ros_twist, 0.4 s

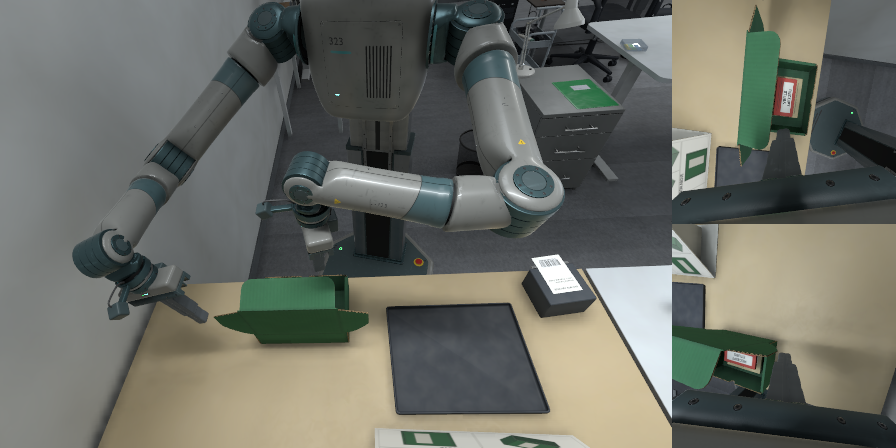R 687 -260 198, -8 29 -95, 24 -92 -30, 0. L 535 -14 267, -2 -6 -100, -86 -51 5, 0. Base. Camera 924 197 883, -62 -25 -74, -28 96 -9

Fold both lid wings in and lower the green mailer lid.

right_twist: {linear: {x: -0.004, y: 0.002, z: 0.000}, angular: {x: 0.00, y: 0.00, z: 0.00}}
right_gripper: {position: 0.000}
left_twist: {linear: {x: -0.034, y: 0.163, z: -0.009}, angular: {x: -0.25, y: 0.16, z: 1.30}}
left_gripper: {position: 0.000}
cmd_vel: {linear: {x: 0.000, y: 0.000}, angular: {z: 0.000}}
